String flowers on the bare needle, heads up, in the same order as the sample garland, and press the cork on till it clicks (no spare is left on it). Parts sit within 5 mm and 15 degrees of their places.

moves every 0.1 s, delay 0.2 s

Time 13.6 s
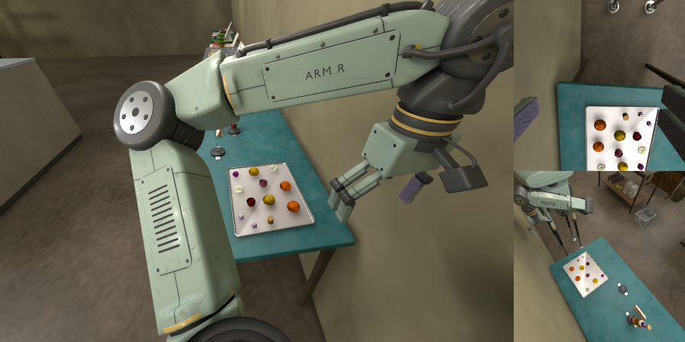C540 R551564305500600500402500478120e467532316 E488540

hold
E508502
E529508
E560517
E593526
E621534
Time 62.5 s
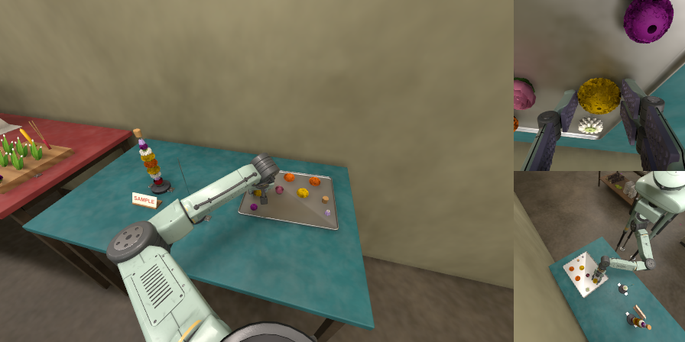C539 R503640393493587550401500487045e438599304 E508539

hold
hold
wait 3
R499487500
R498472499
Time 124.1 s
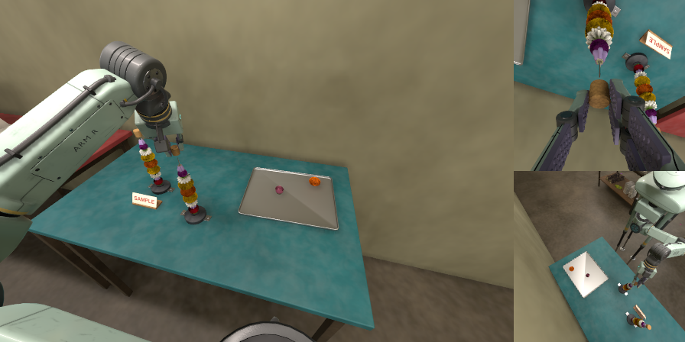C539 R443572364485587547404500471021e418557260 E508539

R500515501
R499514502e499505499
R499520504e499505500
R499525505
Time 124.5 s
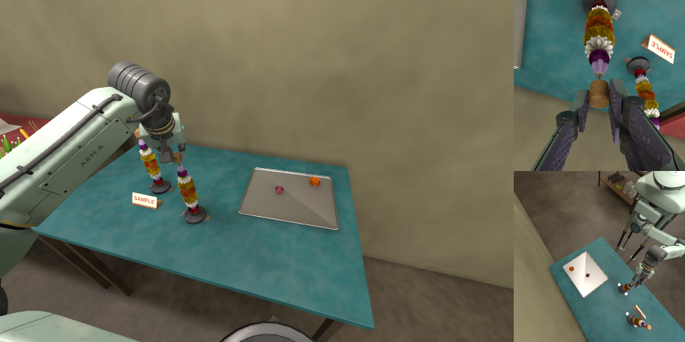C539 R443577365485586549404500471021e417560260 E508539

R499525504
hold
hold
hold
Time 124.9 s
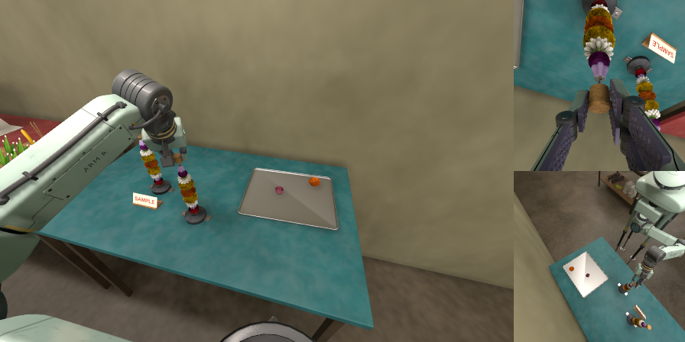C539 R443579365485585550404500470021e417561259 E508539

R499507502
R500498501
R500496500
hold
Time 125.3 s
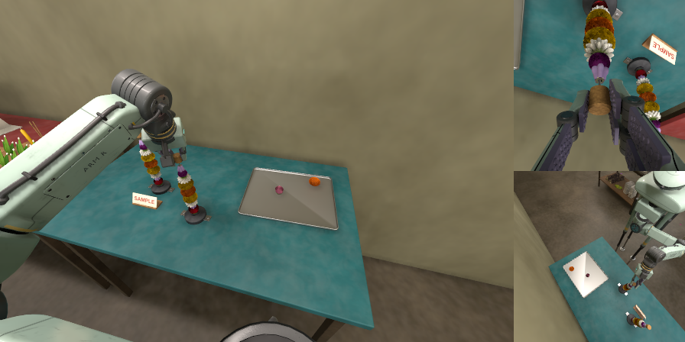C539 R443579364485586548404500470021e417560259 E508539

hold
R500496500500500500524
hold
hold
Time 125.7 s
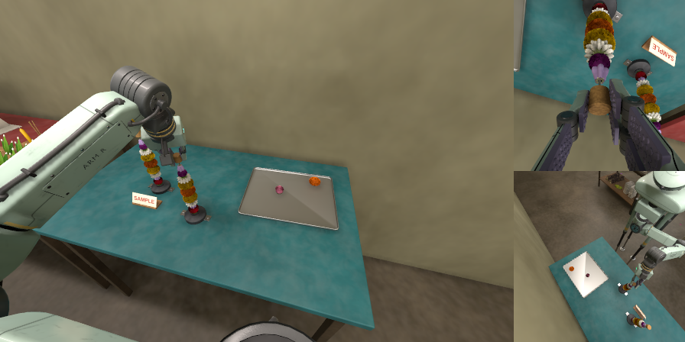C539 R443579365486587548404500471022e417560259 E508539

hold
hold
hold
hold
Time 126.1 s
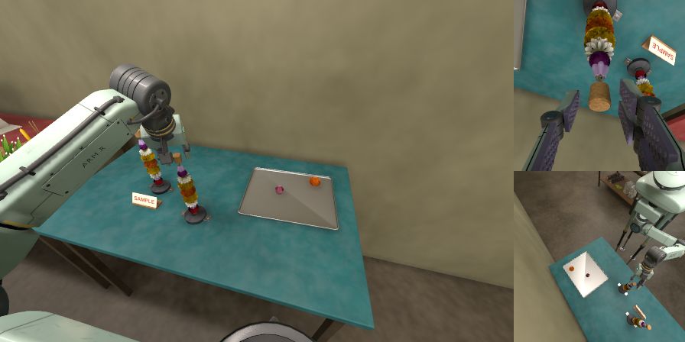C539 R443578365485587548404500471045e417560260 E508539

hold
R504497487
R510493474e498497481
R523488470e500490483
R535486475e503485494
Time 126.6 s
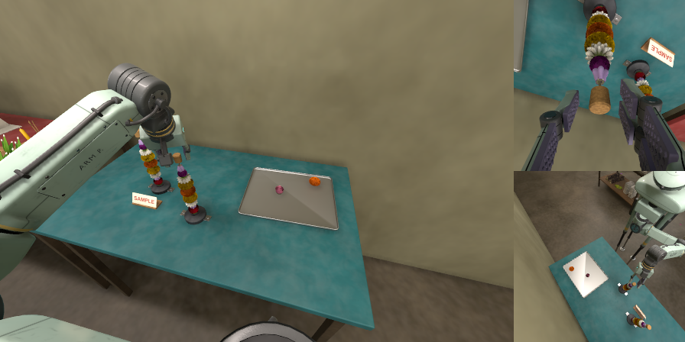C539 R445577359485587548404500471045e417559256 E508539

R544486485e506481508
R546486494e509478518
R540488499e510480520
R530492499e508485515
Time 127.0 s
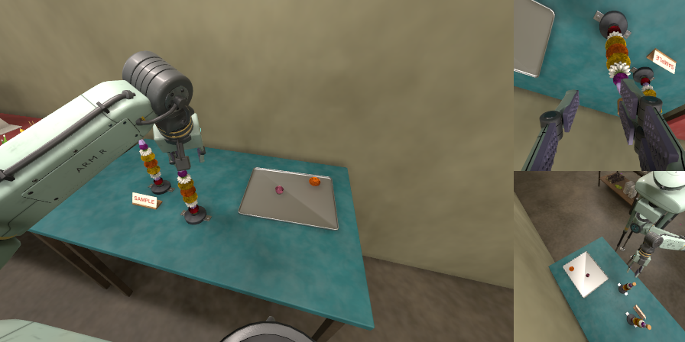C539 R462571352485587548404500470045e419552257 E508539

R516496500
R505498500
hold
R500500500
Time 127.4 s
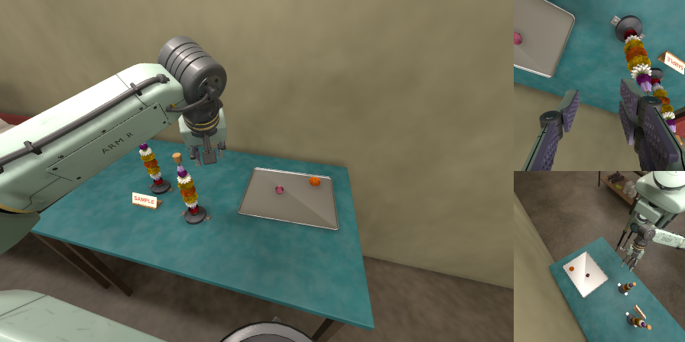C539 R471568352485587547404500470045e422547262 E508539

hold
hold
hold
hold
